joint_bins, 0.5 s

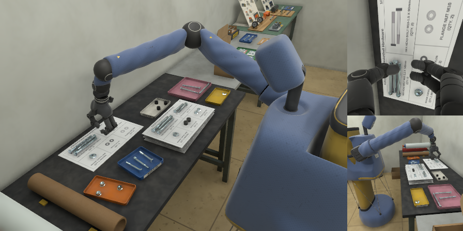R joints 115 0 -110 79 -70 17 -20, 858 194 63, 20 4 -98, -96 -17 -21, 23, tips 0 -24 159, 15 23 160, -15 22 160. Torso joints 457. Base. Camera -156 815 881, 55 -63 -55, -77 -64 -2

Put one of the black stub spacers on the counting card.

139 160 112 154 131 148 116 39 128 128 128 128 128 128 128 128 128 127 128 128 128
